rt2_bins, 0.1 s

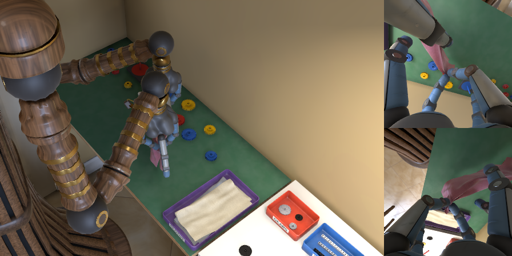R 421 -78 960, 1 0 -100, 99 -14 1, 1, tips 0 -6 175, 116 0 177, 2 15 174, -115 0 177. L 503 87 959, 0 0 -100, -99 14 0, 0, tips 0 11 175, 116 0 177, 0 -8 173, -116 0 177. Base. Camera 47 -1104 2297, 29 59 -75, 91 -41 3

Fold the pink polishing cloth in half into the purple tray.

0 126 122 129 128 129 118 255 128 128 128 128 128 128 128 128 128 128 128 128 133 119 129 128 128 119 255 128 128 128 128 128 128 128 128 128 128 128 128 128 128 128
